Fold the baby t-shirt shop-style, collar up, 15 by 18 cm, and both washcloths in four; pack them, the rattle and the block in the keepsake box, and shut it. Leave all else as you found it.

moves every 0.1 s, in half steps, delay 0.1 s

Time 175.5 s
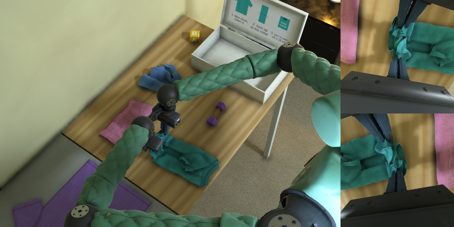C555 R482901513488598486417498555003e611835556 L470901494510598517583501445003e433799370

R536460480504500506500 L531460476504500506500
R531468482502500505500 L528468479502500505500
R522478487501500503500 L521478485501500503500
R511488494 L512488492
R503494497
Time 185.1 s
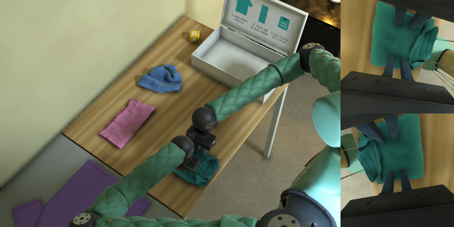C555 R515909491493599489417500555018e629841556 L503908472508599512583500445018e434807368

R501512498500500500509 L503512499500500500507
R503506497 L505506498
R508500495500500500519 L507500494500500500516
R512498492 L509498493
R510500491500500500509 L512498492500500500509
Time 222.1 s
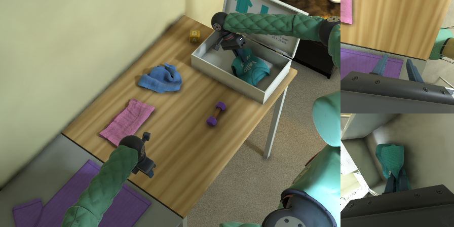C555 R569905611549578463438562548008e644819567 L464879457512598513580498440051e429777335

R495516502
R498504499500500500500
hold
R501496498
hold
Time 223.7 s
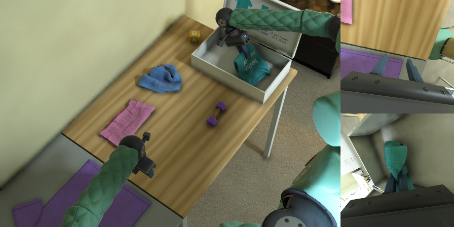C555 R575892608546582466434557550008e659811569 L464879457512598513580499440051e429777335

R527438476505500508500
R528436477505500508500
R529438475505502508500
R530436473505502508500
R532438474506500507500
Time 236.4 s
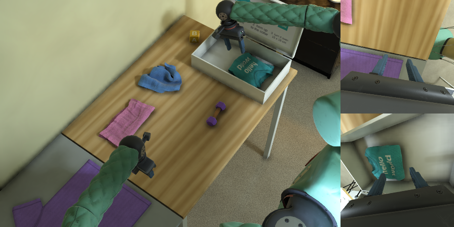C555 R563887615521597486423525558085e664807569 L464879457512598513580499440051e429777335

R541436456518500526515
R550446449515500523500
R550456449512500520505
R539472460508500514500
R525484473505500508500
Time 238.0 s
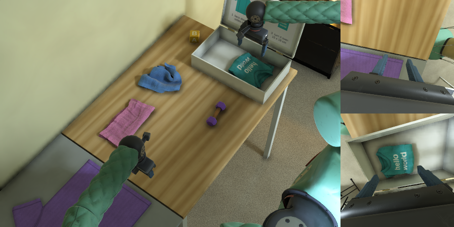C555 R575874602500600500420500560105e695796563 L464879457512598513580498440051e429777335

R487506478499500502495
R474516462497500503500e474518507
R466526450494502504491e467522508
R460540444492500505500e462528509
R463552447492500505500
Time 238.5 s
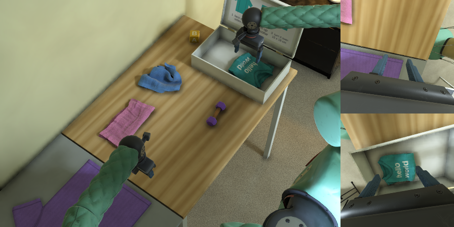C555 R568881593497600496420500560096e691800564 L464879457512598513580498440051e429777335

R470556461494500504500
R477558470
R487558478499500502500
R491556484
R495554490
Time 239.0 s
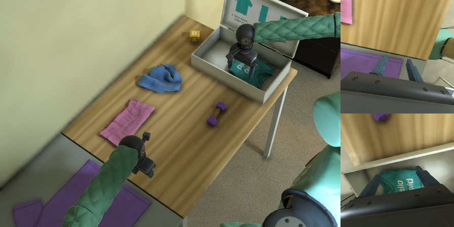C555 R563897586495600493420500560096e686807564 L464879457512598513580498440051e429777335

R497546492
R498538495
R499530497
R501528498
R501526496
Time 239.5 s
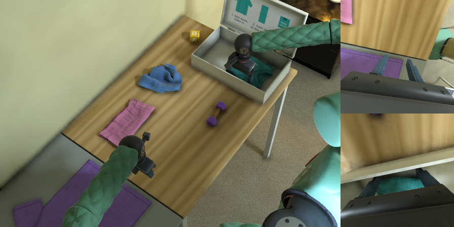C555 R562908585495600493420500560096e683812563 L464879457512598513580498440051e429777335

R501522496
R501514498
R502504501
R505498504
R508496507
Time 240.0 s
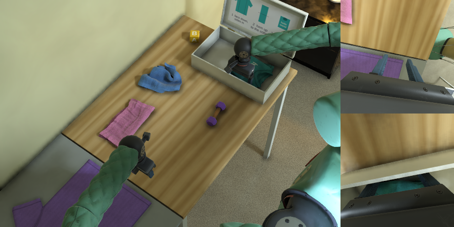C555 R563912585495600493420500560096e683813563 L464879457512598513580498440051e429777335

R509496510
R509496510
R511496511
R511496511
R510496513e490498503
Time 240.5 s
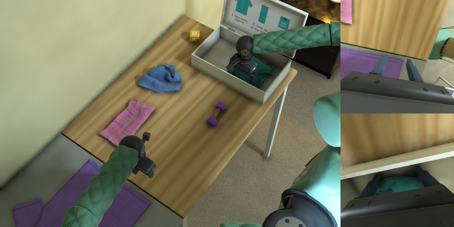C555 R565912589495600493420500560096e684813563 L464879457512598513580498440051e429777335

R510496513500500500497
R511496511500500500509
R512498509
R509496510
R508496507
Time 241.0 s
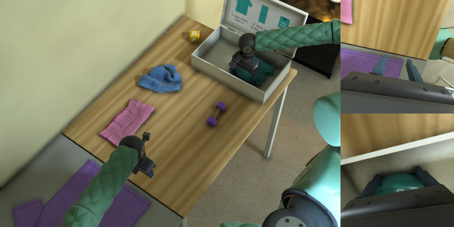C555 R568912592495600493420500560095e685811563 L464879457512598513580498440051e429777335

R507498505
hold
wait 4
R498496499
hold
hold
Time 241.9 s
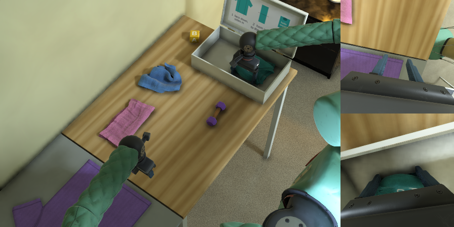C555 R568912593495600493420500560095e685811563 L464879457512598513580498440051e429777335

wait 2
R500496496
R497494492
R492490486
R491482484
R492460486
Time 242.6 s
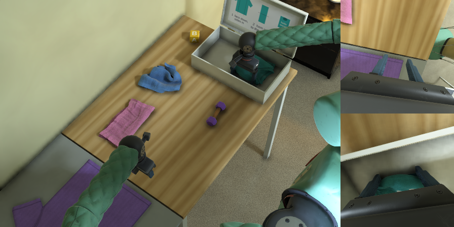C555 R567911592495600493420500560095e685811563 L464879457512598513580498440051e429777335

R494438489
R497422492
R500416496502500501503
R499414502503500497500
R495418502507500494504
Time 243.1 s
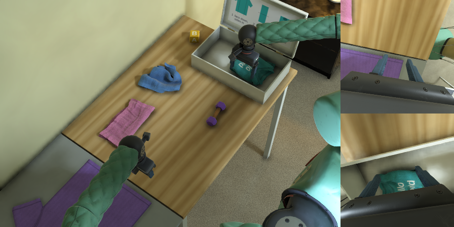C555 R566892591496600495420500560095e688805564 L464879457512598513580499440051e429777335

R490420509508500495500e480482512
R491428512507500494500e476484512
R492442510506500496500
R494462504503500497500
R499480502
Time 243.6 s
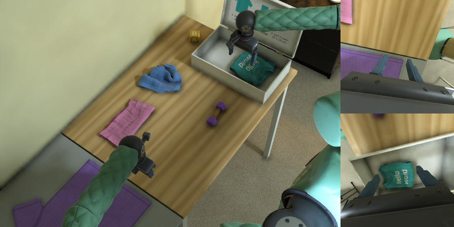C555 R564876593500600500420500560099e687800565 L464879457512598513580498440051e429777335

hold
hold
hold
R487498490502496501500
R468498483502488501500
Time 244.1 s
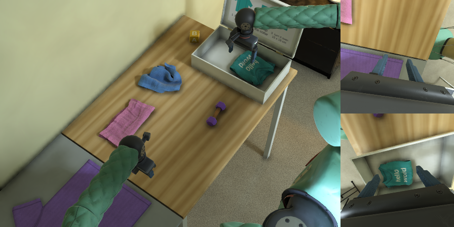C555 R564876594500600500420500560099e686800565 L464879457512598513580498440051e429777335

R441498470502478501500
R418498462502470501500
R405498457502466501500
R400500454504464501500e400528515
R399500452504462501500
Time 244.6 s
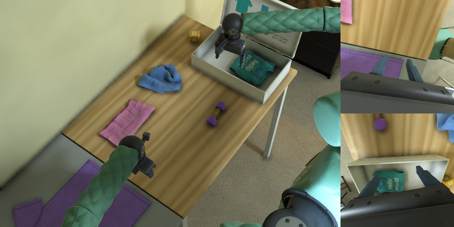C555 R545876585499600502408498539099e668806569 L464880457512598513580498440051e429777335

R402500453504464501500
R400502453502464501500
R400502454501462503500
R398502454503462503500
R402504455504464501500e393516495
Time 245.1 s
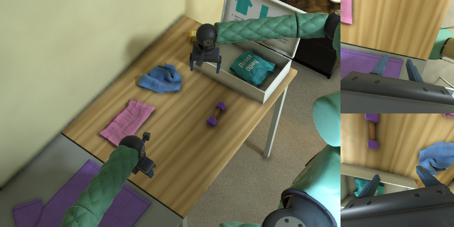C555 R518877574497600503400497506099e644812569 L464879457512598513580498440051e429777335

R402504455502464501500e390512491
R398504458502466501500
R401506461502468501500
R397506462502468501500
R398506464504470501500
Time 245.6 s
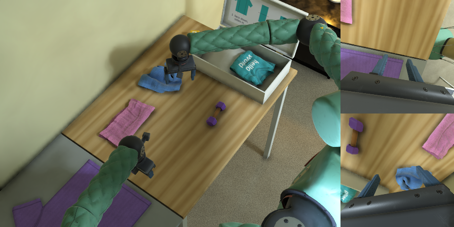C555 R491880563496600503403497474099e617815566 L463879457512598513580498440051e429777335

R401508463504470500500
R399510463503468499500
R402512464502468501500e386502458
R403516462502468501500
R403520458504466501500
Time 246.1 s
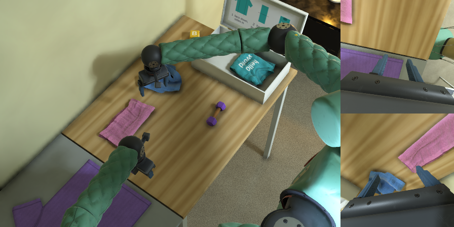C555 R464883554496600504415498448099e590815557 L463880456512598513580498440051e429776335

R412524455504464501500
R424528453502464501500
R441534453502468501500
R455542455502474501500
R473546464502482501500
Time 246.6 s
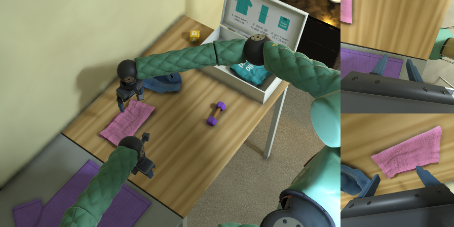C555 R442893541495600504436500423099e571818545 L463880456512598513580498440051e429776335

R483546472502488501500
R492538482502492501500
R496524488500494500500e472510474
R501508496
hold
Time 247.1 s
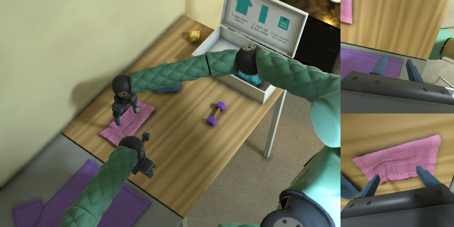C555 R439902536495600505442501418099e567821541 L463880456512598513580498440051e429777335

R503496499
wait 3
R504498501
R506498502
hold
hold
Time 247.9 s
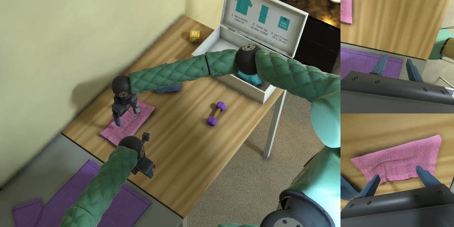C555 R439902536495600505442501418099e567822541 L463880456512598513580498440051e429777335

hold
R505506498498498499500
R506518496497498497496
R507532494495496492500
R506536496495496492500
R504534495
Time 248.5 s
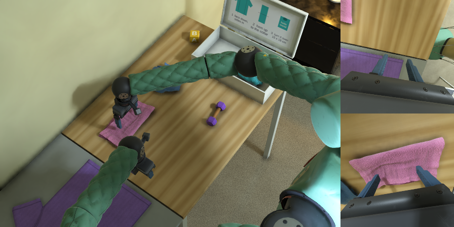C555 R440908535499600502444501417095e565824537 L463879456512598513580498440051e429777335

R504526500
R504516500500500500500
R504510501
hold
hold
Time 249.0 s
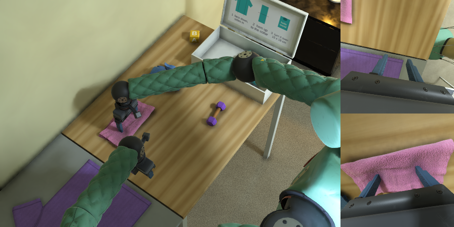C555 R440913535500600501444500417095e564826536 L464879456512598513580499440051e429777335

R503504499500500500492
hold
hold
hold
R504504501500500500493
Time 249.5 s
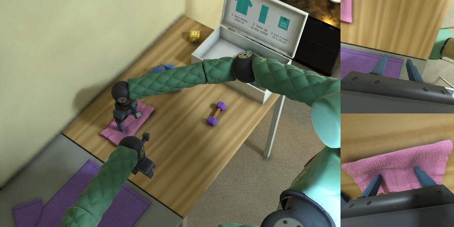C555 R440913535500600500444500417087e564827536 L463880456512598513580498440051e429777336

hold
hold
hold
R504504500500500500492
hold
hold
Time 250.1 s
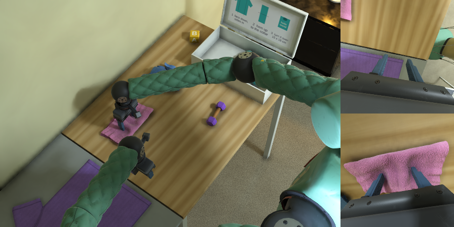C555 R440913535500600500444500417073e564827536 L463880456512598513580498440051e429777336

hold
R503504499500500500493
hold
hold
hold
R504504500500500500492
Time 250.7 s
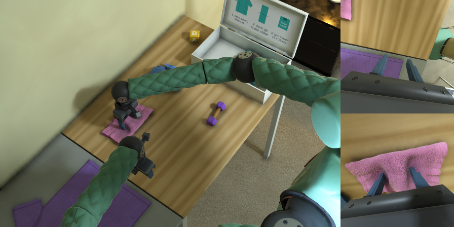C555 R440913535500600500444500417067e564827535 L463879456512598513580499440051e429777336

hold
hold
hold
R503504499500500500493
hold
hold
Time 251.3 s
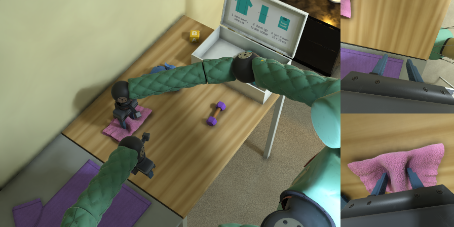C555 R440913535500600500444500417053e564827535 L463879456512598513580499440051e429777336

hold
R504504500500500500493
hold
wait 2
R504504500500500500492
hold
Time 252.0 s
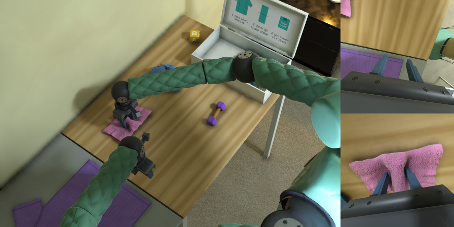C555 R440913535500600500445500417039e564827535 L463879456512598513580498440051e429777336

hold
hold
R503504499500500500493
hold
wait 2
R504504500500500500492
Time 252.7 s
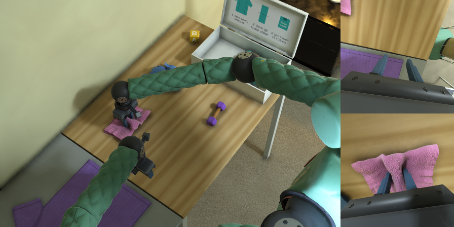C555 R440913535500600500445500417032e564827535 L463879456512598513580499440051e429777336

hold
hold
hold
R504504500500500500492
hold
hold
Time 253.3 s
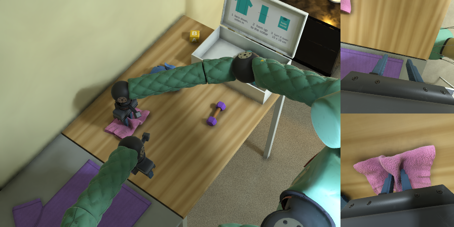C555 R440913535500600501445500417019e564827535 L463879456512598513580498440051e429777336

hold
R503504499500500500491
R503504499500500500491
R504504500500500500493
R504504500500500500493
R504504500500500500494
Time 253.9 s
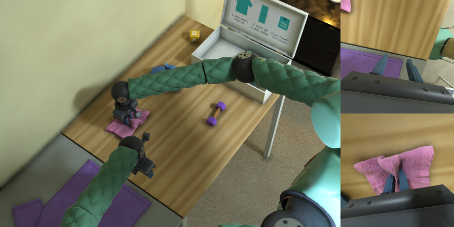C555 R440913535500600501445501417011e564827535 L463879456512598513580498440051e429777336

R503504499500500500494
R503504499500500500494
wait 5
R504496500
R504486500
R503468499
R503448499
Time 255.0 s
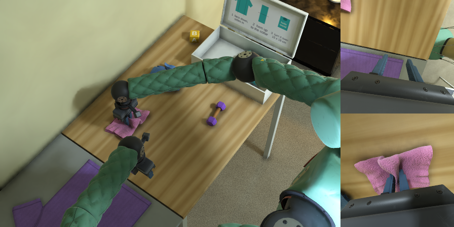C555 R440909535500600501445501417011e564826536 L463880456512598513580498440051e429777335

R503436499
R504436500e489474502
R504438500e487472501
R503436499500502500500
R505436504500512500500
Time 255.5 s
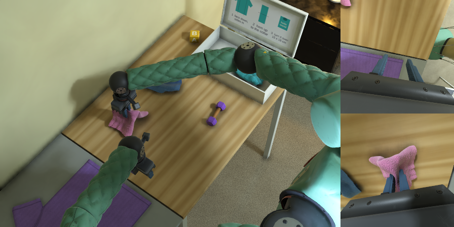C555 R440895535500600501444501417011e566818541 L463879456512598513580499440051e429776335

R509434510500520500500
R517436522499528502500
R524440527499532502500
R525452529498536499500
R526466527498536499500
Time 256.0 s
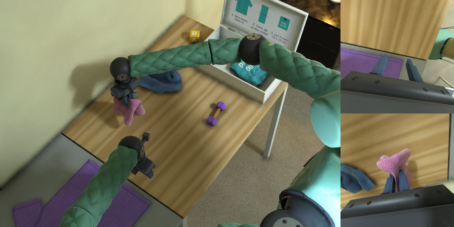C555 R444880540500600501426500433011e571813547 L463879456512598513580498440051e429776335

R526474527500536500500e506494507
R529474531500536500500e512494509
R531474531500536500500e512496509
R536478535500538500500e516500508
R539480539500538500500e518502509
